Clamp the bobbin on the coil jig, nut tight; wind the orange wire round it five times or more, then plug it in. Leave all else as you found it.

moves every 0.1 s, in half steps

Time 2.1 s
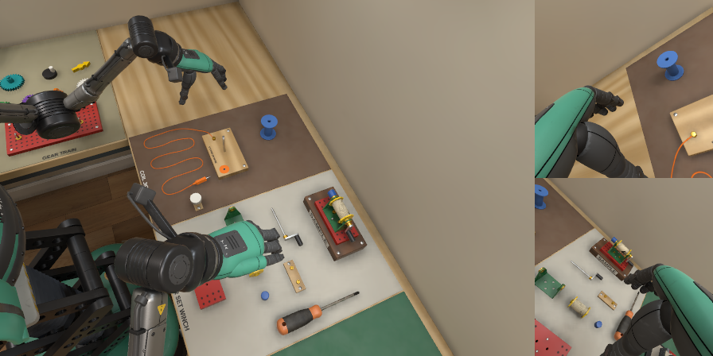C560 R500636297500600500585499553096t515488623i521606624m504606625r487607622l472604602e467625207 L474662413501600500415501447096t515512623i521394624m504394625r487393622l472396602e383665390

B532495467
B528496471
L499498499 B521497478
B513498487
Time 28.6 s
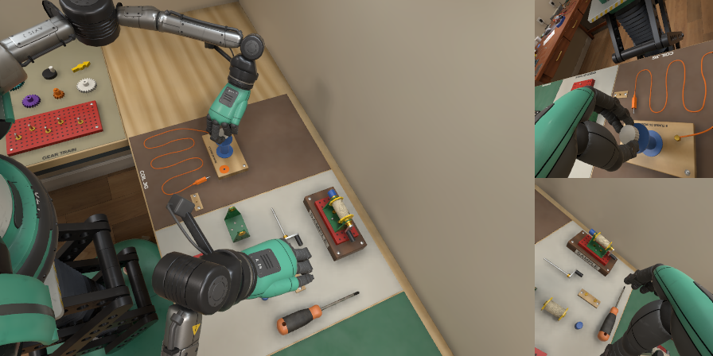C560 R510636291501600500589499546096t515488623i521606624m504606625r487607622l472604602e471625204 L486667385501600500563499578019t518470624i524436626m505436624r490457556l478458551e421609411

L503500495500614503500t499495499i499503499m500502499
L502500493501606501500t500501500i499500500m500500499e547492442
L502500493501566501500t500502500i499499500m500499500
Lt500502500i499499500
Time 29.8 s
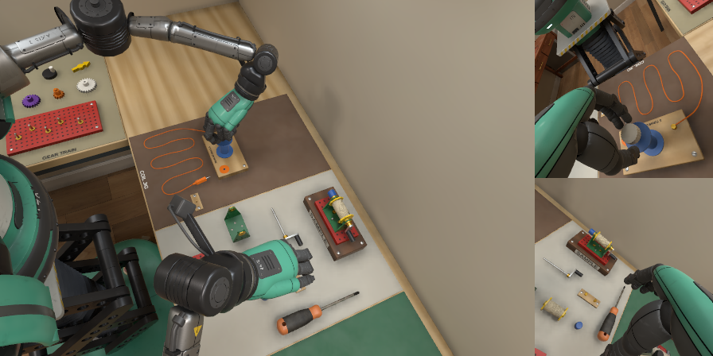C560 R511636291500600500589499546096t515488623i521606624m504606625r487607622l472604602e471625204 L487668385501600501575499566032t515477624i524429625m506430625r490460564l479461558e428609404

L498500504499388501500r500500502l500500502e437502567
L499500501499388501500
L499498501500388500500r500500501e413492567
L499498501500388500500
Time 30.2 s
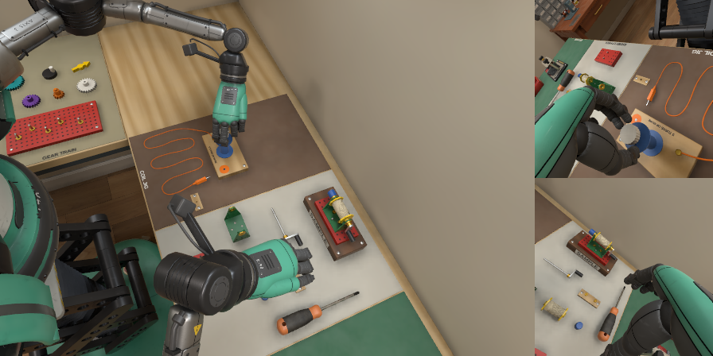C560 R511636291500600500589499546096t515488623i521606624m504606625r487607622l472604602e471626204 L487668385499600501502499600032t515477624i524429625m506430625r490460566l479461560e412609418

L497498503499388499500e404482551
L496498501499388499500
L497498500501390499500e423460525
L497500500501406499500e447454513
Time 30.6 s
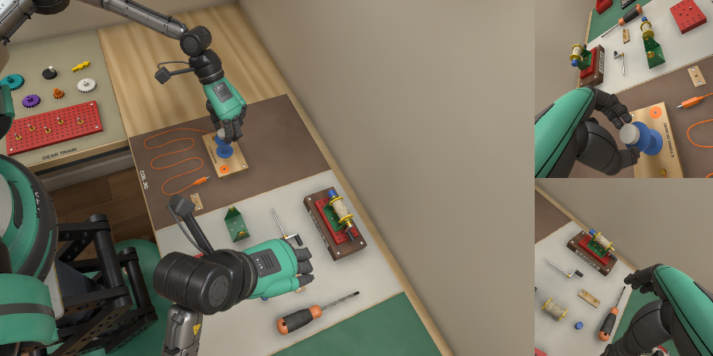C560 R510636291501600500589499546096t515488623i521606624m504606625r487607622l472604602e471625204 L486667386499600501428499570032t515477624i524429625m506430625r490460566l479461560e394603426

L499498499499422499500
L497500497499428499500
L497498497500430500500
L497500497501432501500e499496501
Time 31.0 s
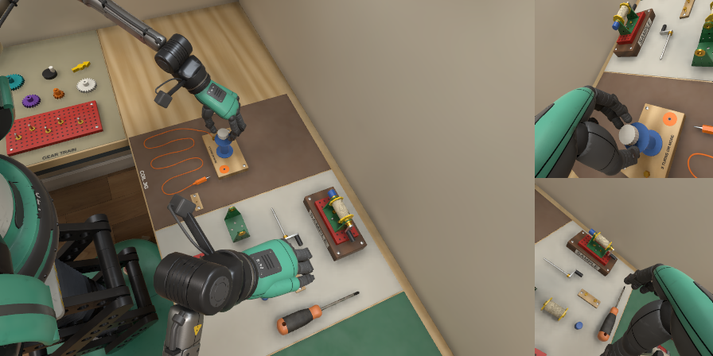C560 R511636291501600500589499546096t515488623i521606624m504606625r487607622l472604602e471626204 L486667385499600500403499524032t515477624i524429625m506430625r490460566l479461560e389595426

Re500502500 L499500499501430501500e504526504
L500500500500420500500
L503498500501408499500
L501498499503400500500
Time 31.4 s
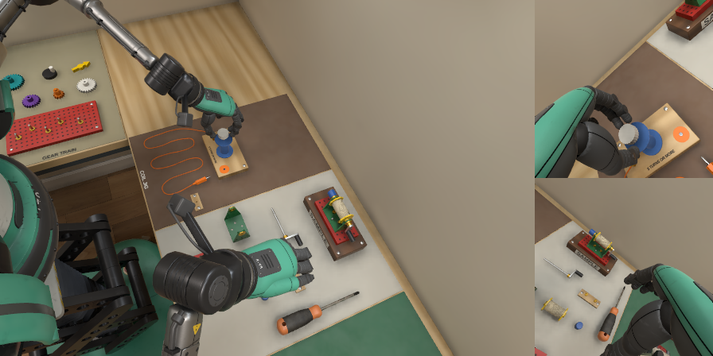C560 R510636291501600500589499546096t515488623i521606624m504606625r487607622l472604602e471626204 L486667385500600499407500462032t515477624i524429625m506430625r490460566l479461560e393598425

L502498496503394500500
L503500497503388500500e593496454
L501500499503388500500
L501498499503388503500m500501500e588510443
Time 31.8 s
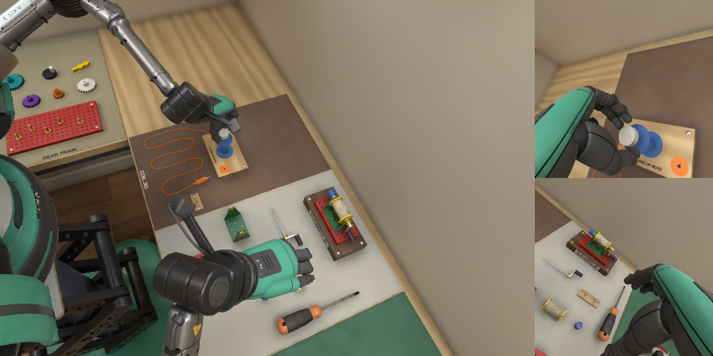C560 R511636291501600500589499546096t515488623i521606624m504606625r487607622l472604602e471626204 L486667385501600500464500407032t515477624i524429625m506430625r490460566l479461560e411598417

Re500498500 L500502497501388504500t500494499i500502500m500503499l500500499e580514439
L500502497501388501500t500499500i500501500m500502500l501500500e569504439
L503496497501388501500t500496500i500504500m500505500e557504441
L500498497501430501500i500504500
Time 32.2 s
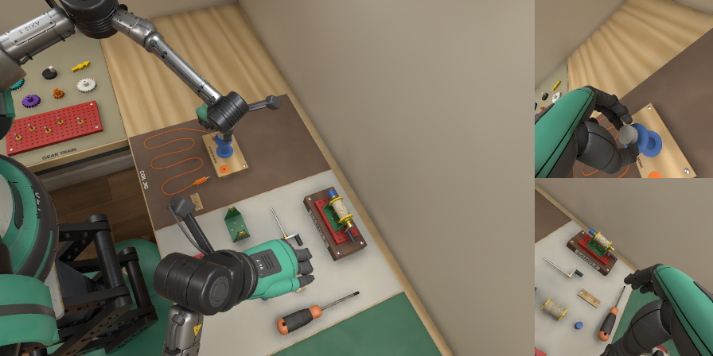C560 R511636291501600500589499546096t515488623i521606624m504606625r487607622l472604602e471625204 L487667385500600500543500410026t515473624i524432625m506432626r490460566l479461560e426600405

L499498499500518500500t500497500i500504500m500501500
L497502500499586501500t499497500i500501500m500501499e463478536
L497500500499610501500t500499500m500503499
L497500500500612500500t500492498i499504499m500506498r500500499l500499499e435476553
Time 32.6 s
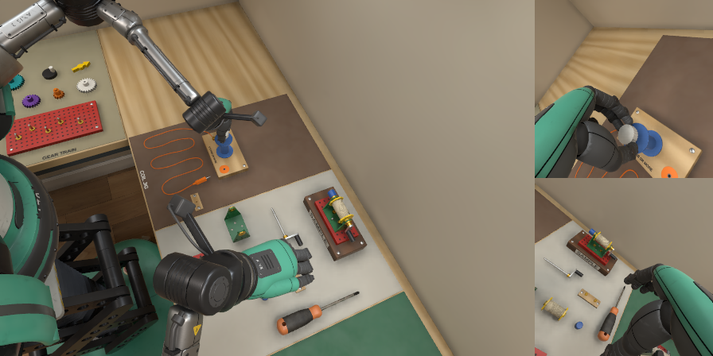C560 R511636291501600500589499546096t515488623i521606624m504606625r487607622l472604602e471626204 L486667385500600500484500401023t515471624i524433625m506433625r490460566l479461560e421597410

Re499498499 L497498500499610499500t501484495i499508498m500509497r500500497l500500497
L497500500497610500500t501480493i499510497m500510496
L499498501497610500500r500500497l501500497
L497498503497608500500m499511497r500500497e411508545
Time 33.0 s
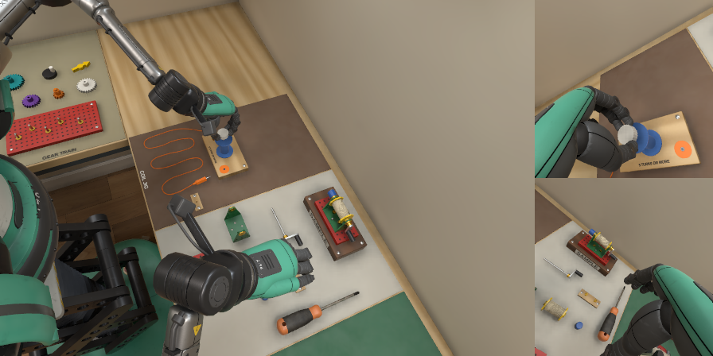C560 R511636291501600500589499546096t515488623i521606624m504606625r487607622l472604602e471625204 L486668385499600500417499445019t517469624i524436625m506434625r490460562l479461556e403595421

L499498501499604499500m499511496r500500497l501499498
L500500503499596499500r500500497l500500498
L500500503497584500500e460508515
L500498503497576500500t499481494i498508498r500499497l500500498
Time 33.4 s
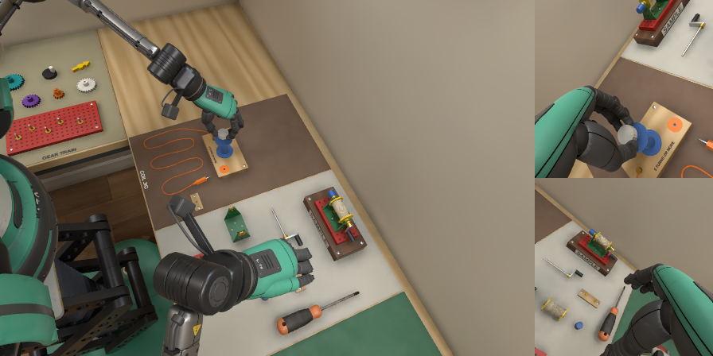C560 R511636291501600500589499546096t515488623i521606624m504606625r487607622l472604602e471625204 L486668385499600501401499511019t517469624i524436625m505435625r490460559l479461554e390597426

L501498504497572500500
L501498504497570500500e500512503
L501498504497570500500r499499498l500499499
L504498504497572500500
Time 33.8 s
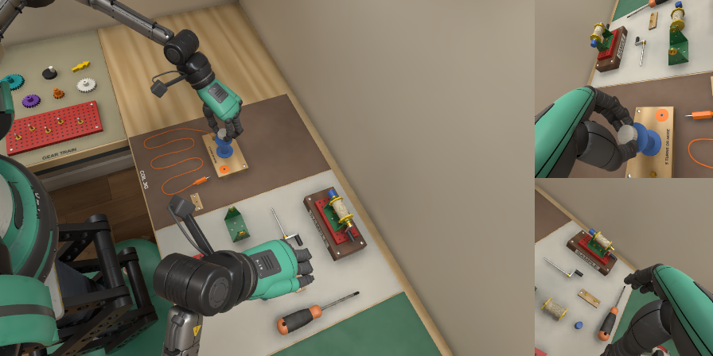C560 R511636291501600500589499546096t515488623i521606624m504606625r487607622l472604602e471626204 L485668385500600501420499560019t517469624i524436625m505435625r490459557l479460552e389600427

L504498504499582501500e539532492
L504498502499594501500t498481493r500498499l500499499
L505498503497604500500
L507498502497608500500e590522460
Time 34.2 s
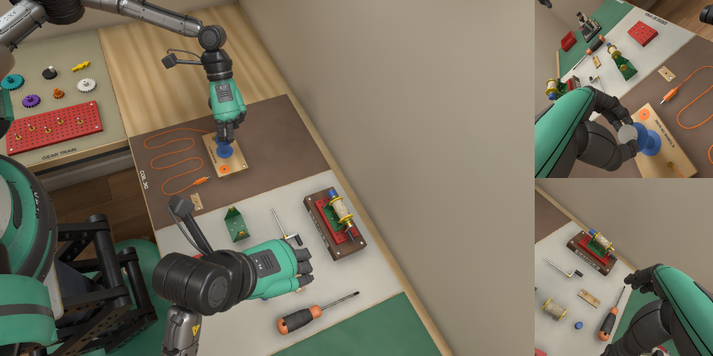C560 R510636291501600500589499546096t515488623i521606624m504606625r487607622l472604602e471625204 L486668386500600501479499598019t518469624i524435625m505435625r490457556l478459551e401607424

L506498500499610501500t497482493
L506496500499612501500e599508436
L507496499499612501500t496483494
L506496497500612500500t496484495m500510497e585496424
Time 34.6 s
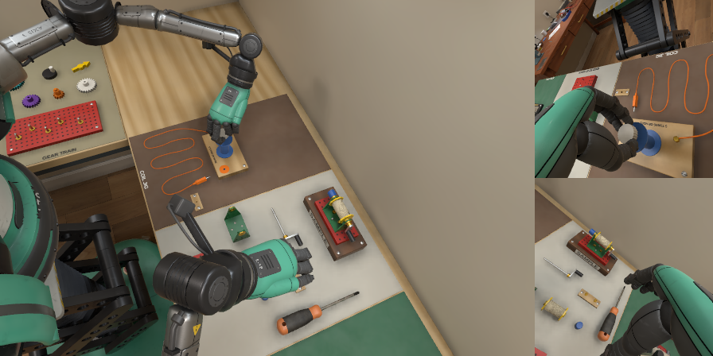C560 R510636291501600500589499546096t515488623i521606624m504606625r487607622l472604602e471626204 L486668386501600500558500581019t518468623i524435625m505434625r490457556l478459551e420610412

L506496497501612501500t498493498i499504499m500505499
L504496496501610501500t500501500i500501500m500501500
L504496496500578503500i500499500m500500499
L503496497501534501500t500502500i500499500m500499499
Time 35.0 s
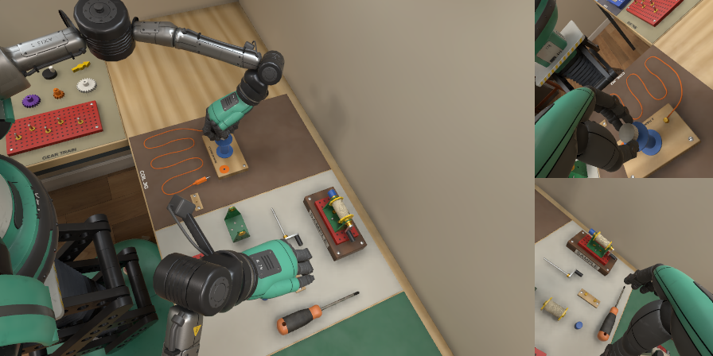C560 R511636291501600500589499546096t515488623i521606624m504606625r487607622l472604602e471625204 L487668385500600499596500529023t518470624i524431626m505432626r490457556l478459551e431609400

L500498500501508501500t500502500i500499499m500498499
Lt500504500i499499499m500497500
L500498500501498501500i499498500m500497500
L499500499501466501500e491498511
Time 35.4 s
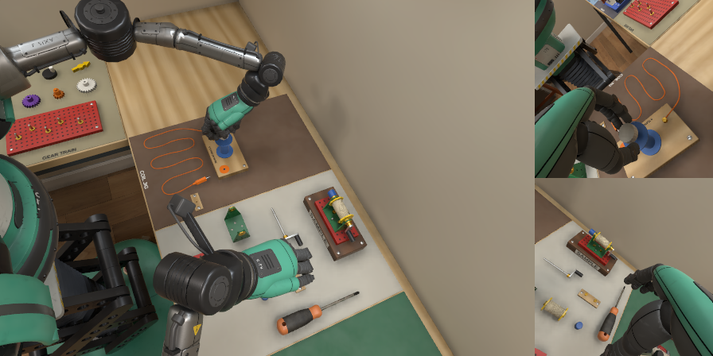C560 R511636291501600500589499546096t515488623i521606624m504606625r487607622l472604602e471625204 L487667385500600500595500531029t517473624i524429625m505429625r490457556l478459551e432609399

L497500500500422500500m500501500
L497500503500396500500t500501500i500501500m500501500r500501501l500501501
L497500503500390500500t499502501r500501502l501503503e437502567
L496500501500388500500t498503501m501500500r500502506l500501504
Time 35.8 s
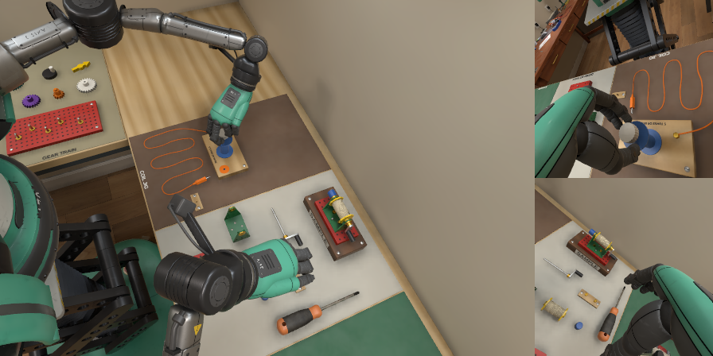C560 R511636291501600500589499546096t515488623i521606624m504606625r487607622l472604602e471625204 L487668386500600501548499588030t517475624i523430625m505430625r490458557l478461553e423610409

L497498500500386500500r500501504l500501503e411492571
L497498500500386500500r500503504l501500505
L497498500499388499500r500502504e403484554
L496498498499388499500l501500504
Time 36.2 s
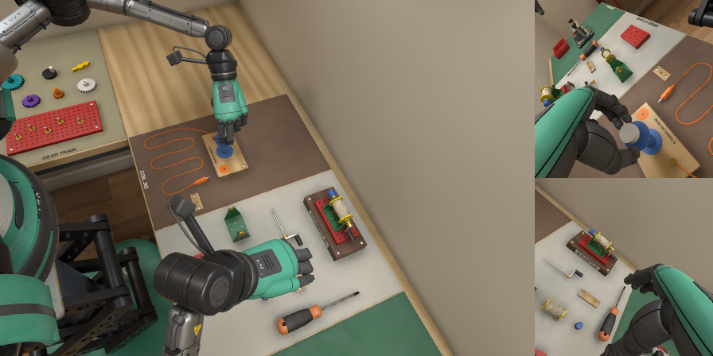C560 R511636291501600501589499546096t515488623i521606624m504606625r487607622l472604602e471626204 L486668386499600501467498594032t516476625i523430625m506430625r490461564l479461558e404607422

L496498498499388499500l500500502e419466529
L497500497499400499500r500499501e441452515
L497498497499418499500r500499501
L499498499500428500500r500499501
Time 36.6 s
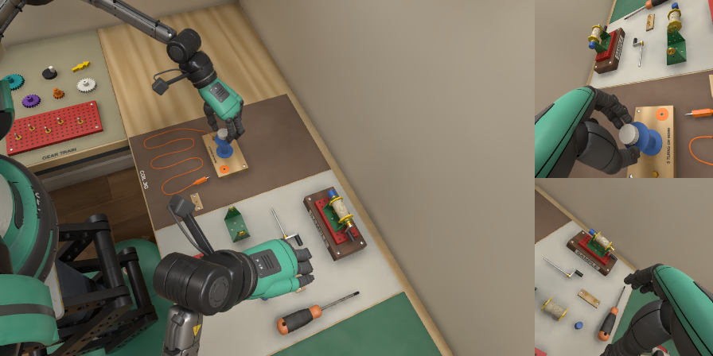C560 R511636291501600500589499546096t515488623i521606624m504606625r487607622l472604602e471626204 L486668386499600500414499551032t516476625i523430625m506430625r490460565l479461560e391598426

L499500499500430500500e490464495
L497500497500430500500e497494500
Re499496499 L499500496500430500500e501520504
Re500496500 L501498499501424499500e514526501
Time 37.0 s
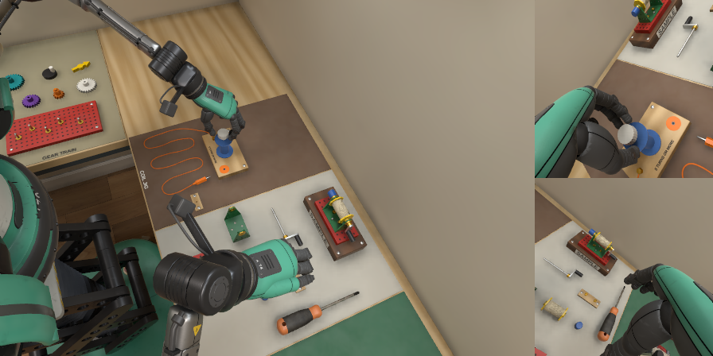C560 R511636291501600500589499546096t515488623i521606624m504606625r487607622l472604602e471625204 L485668385499600500400499502032t516476625i523430625m506430625r490460566l479461560e389596426

L501498499503412500500
L501498499501402501500
L503498497503394500500e577488469
Re500502500 L501500499503390500500
